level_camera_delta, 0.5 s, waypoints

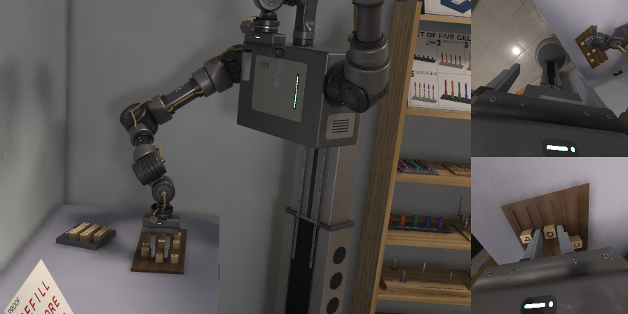R -173 772 1797, 0 100 0, -100 0 -5, 30. L 82 184 1609, 0 100 0, -64 0 77, 110. Camera 1562, 2 24 97, 100 -8 0

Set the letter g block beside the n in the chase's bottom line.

R500506500500500500470 L500500500500500500500
